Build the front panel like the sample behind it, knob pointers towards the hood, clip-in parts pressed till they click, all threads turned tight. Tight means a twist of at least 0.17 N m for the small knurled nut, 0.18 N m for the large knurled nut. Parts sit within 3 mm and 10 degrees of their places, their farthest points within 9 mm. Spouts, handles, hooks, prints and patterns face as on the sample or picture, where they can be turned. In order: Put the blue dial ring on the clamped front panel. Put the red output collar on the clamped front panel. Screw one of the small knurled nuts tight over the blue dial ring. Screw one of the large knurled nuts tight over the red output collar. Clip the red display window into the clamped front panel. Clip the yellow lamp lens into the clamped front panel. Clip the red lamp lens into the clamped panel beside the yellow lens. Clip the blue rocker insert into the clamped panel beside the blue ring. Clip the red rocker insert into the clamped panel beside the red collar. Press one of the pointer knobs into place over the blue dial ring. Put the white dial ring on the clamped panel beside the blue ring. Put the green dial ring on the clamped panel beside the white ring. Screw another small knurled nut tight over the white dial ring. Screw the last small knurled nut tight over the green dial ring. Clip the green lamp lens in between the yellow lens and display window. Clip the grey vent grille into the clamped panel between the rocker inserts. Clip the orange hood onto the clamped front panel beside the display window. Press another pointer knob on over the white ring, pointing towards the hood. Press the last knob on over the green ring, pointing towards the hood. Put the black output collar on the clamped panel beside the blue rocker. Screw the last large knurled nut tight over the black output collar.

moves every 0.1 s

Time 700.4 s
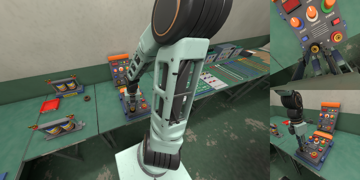C546 R492647347500600500598500519041e518507301

R500500500500480500500
hold
hold
hold
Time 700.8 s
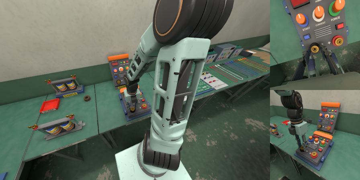C546 R492647347500600500595500530041e519507302

R500500500500503500481
R500500500500507500500
R500500500500517500500
R500500500500529500500
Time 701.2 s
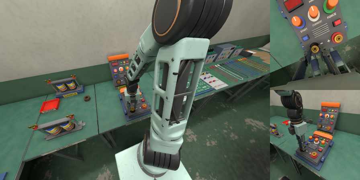C546 R492647347500600500599500511030e518507301

R501500500500542499500
R501500500500550499500
R501500500500553499500
R501500500500555499500
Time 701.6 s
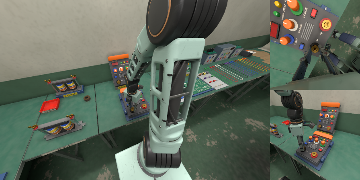C546 R492647347500600500586500448030e515506300

R501500500500555499500
R501500500500555499500
R501500500499554499490
R501500500499554499500
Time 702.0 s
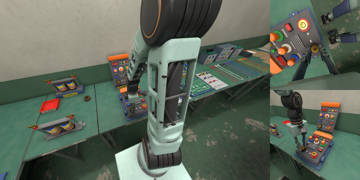C546 R492647347499600500509501400030e512506299

R501500500499554498500
R501500500499555498500
R501500500499554499500
R501500500500555499500
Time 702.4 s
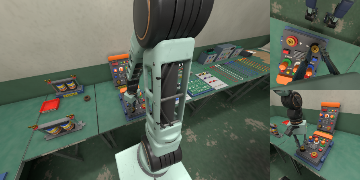C546 R492647347500600500432500427030e509506298

R501500501500554499500
R501500501500554499500
R501500501500555499500
R501500501500554499500
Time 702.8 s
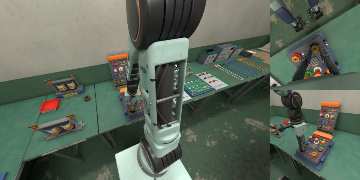C546 R492647347499600500400499501030e506506297

R501500501500554499500
R502500501500554499500
R502500501500554498500
R502500501500554498500
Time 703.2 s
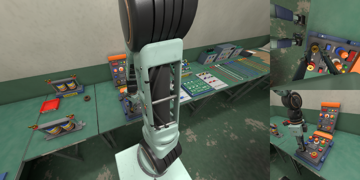C546 R492647347499600500425499567030e503506296

R502500501500555498500
R502500501500555499500
R502500501500554499500
R502500501500554499500
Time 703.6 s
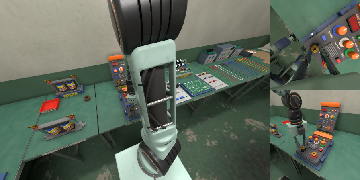C546 R492647346499600501509499600030e499507295

R502500501499555499500
R502500501499555498500
R502500501500554498500
R502500501500552499500
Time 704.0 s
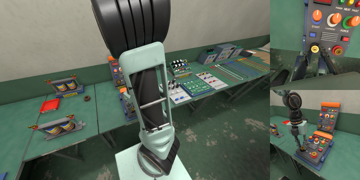C546 R492647346499600500580501560030e495507294

R502500501500546499500
R502500501500536499500
R502500501500520499500
hold
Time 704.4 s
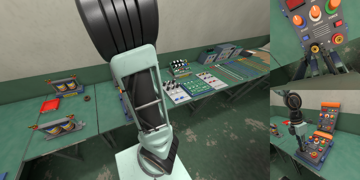C546 R492647346499600500598501520030e491508293

hold
R502500501500497499511
R502500501500493499500
R502500501500482499500
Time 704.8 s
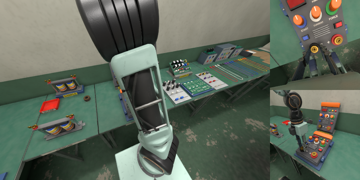C546 R492647347500600500597500524040e491508293

R500500500500470500500
R499500499500458500500
R500500499500450500500
R500500500500446500500
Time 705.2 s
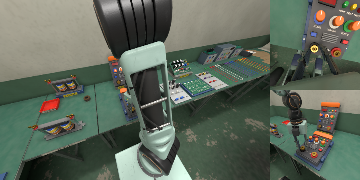C546 R492647347500600500558499581041e495507294

R500500500499446501500
R500500500499445501500
R500500500500446501500
R500500500500446501500
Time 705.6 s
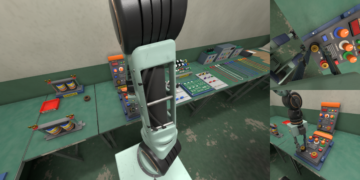C546 R492647347500600500479500598041e500507295

R500500500500446500500
R499500500500446500500
R500500499499446501500
R500500500499446501500
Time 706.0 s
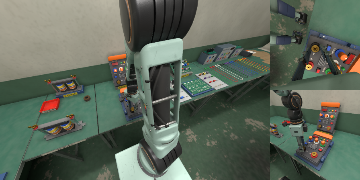C546 R492647347500600500414500550041e503506296

R500500500500445501500
R500500500500445500500
R500500500500447500500
R499500500500446501500
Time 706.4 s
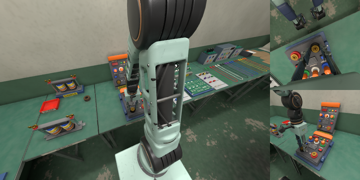C546 R492647347500600500405500470041e506506297

R500500500499445501500
R500500500499445500500
R500500500500446500500
R500500500500446501500
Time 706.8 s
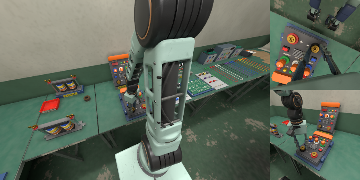C546 R492647347500600500459500409041e509506299

R500500500500446501500
R500500500500447501500
R500500500500446501500
R500500500500445501500
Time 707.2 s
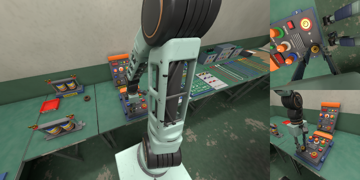C546 R492647347500600500539500408041e513506300

R500500500500445500500
R500500500500446500500
R499500500500446501500
R500500500500446501500
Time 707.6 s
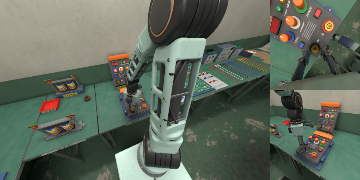C546 R492647347500600500594500467041e516507301

R500500500500448501500
R500500500500455501500
R500500500500465500500
R500500500500480500500
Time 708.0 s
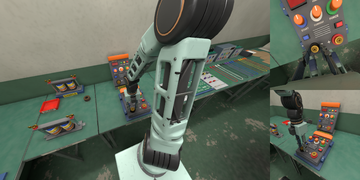C546 R492647347501600500596500528041e519507302

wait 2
R500500500500500500500
hold
R500500500500500500481
R500500500500502500500
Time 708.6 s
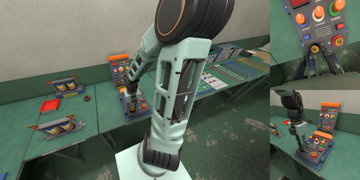C546 R492647347500600500596500530033e520507302

R500500500500507500500
R501500500500518500500
R500500500500529500500
R500500500500541499500
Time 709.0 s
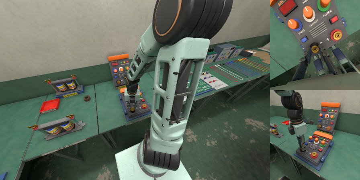C546 R492647347500600500600500496030e519507302

R501500500500550499500
R501500500500553499500
R501500500500555499500
R501500500499555498500
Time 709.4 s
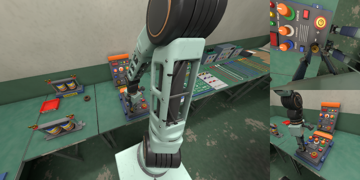C546 R492647347499600500565501424030e515506300

R501500500499555498500
R501500500499554499500
R501500500500554499500
R501500500500555499500
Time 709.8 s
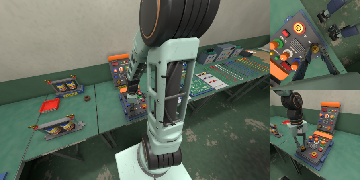C546 R492647347499600500489500401030e512506299

R501500500499555499500
R501500500499555499500
R501500500499555499500
R501500501500554499500
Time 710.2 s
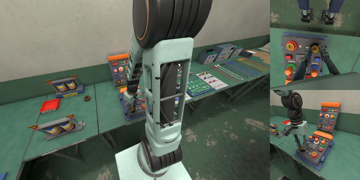C546 R492647347499600500418500442030e509506298

R501500501500554499500
R501500501500554499500
R501500501500554499500
R501500501500554499500
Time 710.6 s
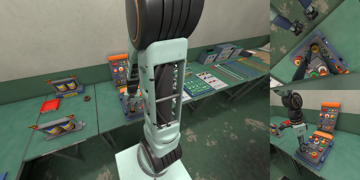C546 R492647347499600500402499521030e506506297

R502500501500555498500
R502500501500554498500
R502500501500555498500
R502500501500554498500
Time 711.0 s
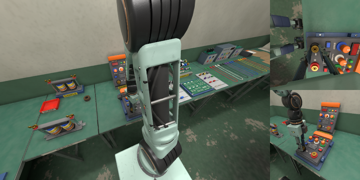C546 R492647347499600500449499586030e502506296

R502500501500555498500
R502500501500555499500
R502500501500554499500
R502500501500554499500
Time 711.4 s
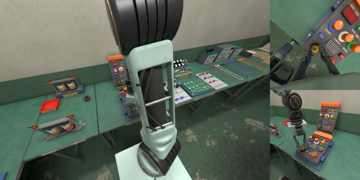C546 R492647347499600500530500595030e498507295

R502500501500555499500e484502497
R502500501500554498500
R502500501500553498500
R502500501500545499500
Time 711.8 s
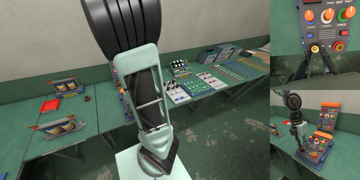C546 R492648346500600500589500545030e492508294

R502500501500535499500
R502500501500522499500
hold
hold
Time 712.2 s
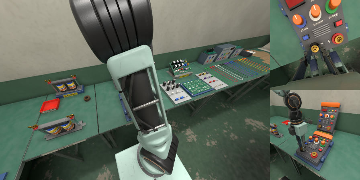C546 R492648346500600499598500522030e489509293

R502500502501506499500
R502500502501511499500e491503497
hold
R502500501500503499500
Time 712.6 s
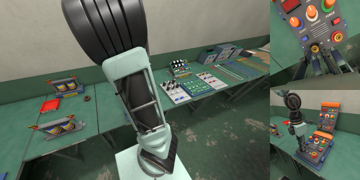C546 R492648346500600500599500512030e488509292

hold
hold
R502500501501505500500e492502498
R503500501501510500500
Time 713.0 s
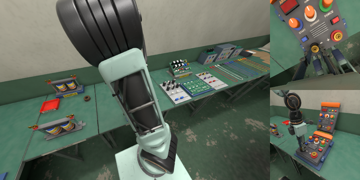C546 R492648346499600500600501506030e486510292

R502500501500507499500
hold
hold
R502500501501500499511e496502498
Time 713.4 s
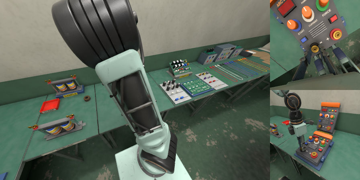C546 R491648346499600500600501502030e485510292

Re494503498
R502500501
hold
hold
hold
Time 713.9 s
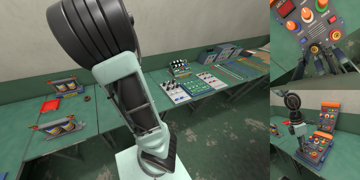C546 R492648347500600500600500501041e483511291

R500495500500496500500e499499495
R500488500500491500500e502497490
R499481500500488500500e506494485
R499477501500485500500e509493483
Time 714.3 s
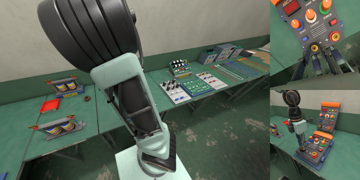C546 R492643347500600501599500513041e484509287

R499476502499483500500e510494484
R499477503499483500500e513494488
R498478506500484500500
R498478508500484500500
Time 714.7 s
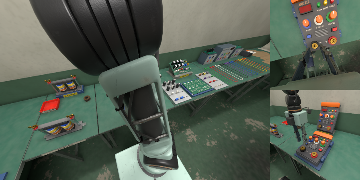C546 R491632348500600500593500538041e491506281

R497478511500484500500
R496480512499484500500
R495480513499484500500
R495482512500485500539
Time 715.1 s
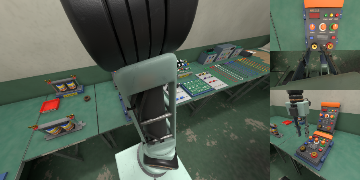C546 R490623353500600500581500559041e495505281

R497486509500489500500
R498491506500493500500
R499496503500496500500
hold
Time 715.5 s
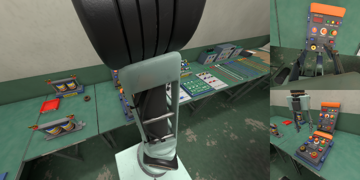C546 R489619356500600500572500569080e496504281

hold
hold
hold
hold
